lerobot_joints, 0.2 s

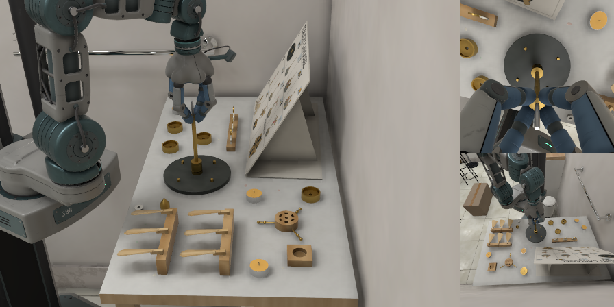R joints 4 -77 -1 111 0 70 163, 315 290 177, 0 0 -100, 2 -100 0, 13, tips 0 -16 156, 16 0 157, 0 16 157, -16 0 158. Torso joints 577. Base. Camera 1058 -693 803, -47 72 -52, 85 53 -3
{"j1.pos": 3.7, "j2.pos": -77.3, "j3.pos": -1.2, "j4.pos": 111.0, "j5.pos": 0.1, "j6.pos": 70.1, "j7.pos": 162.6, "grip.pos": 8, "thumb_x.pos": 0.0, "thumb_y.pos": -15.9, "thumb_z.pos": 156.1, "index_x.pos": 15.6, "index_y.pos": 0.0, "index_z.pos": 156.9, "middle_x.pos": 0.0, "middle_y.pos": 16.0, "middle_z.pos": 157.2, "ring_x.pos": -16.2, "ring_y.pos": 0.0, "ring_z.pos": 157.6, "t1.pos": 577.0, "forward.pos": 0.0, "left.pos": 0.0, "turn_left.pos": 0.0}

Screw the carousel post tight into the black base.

{"j1.pos": 3.7, "j2.pos": -77.2, "j3.pos": -1.2, "j4.pos": 110.7, "j5.pos": 0.1, "j6.pos": 70.3, "j7.pos": 161.9, "grip.pos": 5, "thumb_x.pos": 0.0, "thumb_y.pos": -16.9, "thumb_z.pos": 155.6, "index_x.pos": 16.2, "index_y.pos": 0.0, "index_z.pos": 156.9, "middle_x.pos": 0.0, "middle_y.pos": 16.6, "middle_z.pos": 157.3, "ring_x.pos": -17.3, "ring_y.pos": 0.0, "ring_z.pos": 158.1, "t1.pos": 577.2, "forward.pos": 0.1, "left.pos": 0.0, "turn_left.pos": 0.0}
